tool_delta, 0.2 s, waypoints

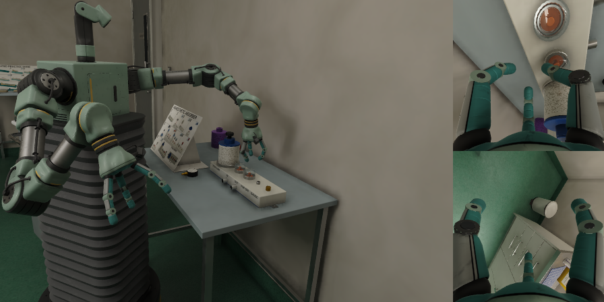R -206 358 694, 49 85 -19, 44 -44 -78, 142, tips 0 -82 147, 71 41 147, -71 41 147. L 137 422 1320, 12 98 16, -77 19 -61, 50, tips 0 33 146, 28 -16 146, -28 -16 146. Base. Camera 547, 1 29 96, 100 -5 0

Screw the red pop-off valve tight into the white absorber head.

R500500500t500500500i500500500m500500500 L462457511501501444501t500500500i501500500m500500500 B500500500
